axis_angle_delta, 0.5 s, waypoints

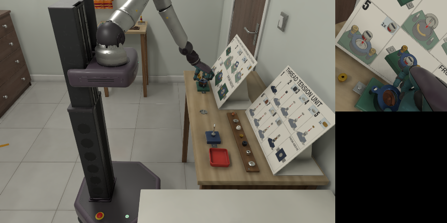R 502 308 862, 0 0 -100, 100 3 0, 29, tips 16 17 108, 16 77 108, 6 45 64, -10 42 57, -22 42 51. Base. Camera 306 -1030 1563, -1 82 -57, 100 1 1

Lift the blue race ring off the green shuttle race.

position: 0.0 -0.1 1.9; rotation: -0.86 0.18 -0.47 0.1; gripper: 1.4; thumb: 0.0 0.8 -0.2; index: 0.1 -0.8 -0.2; middle: 0.0 0.0 0.0; ring: 0.0 0.1 -0.1; little: 0.0 0.0 0.0
base: 0.0 0.0 0.0
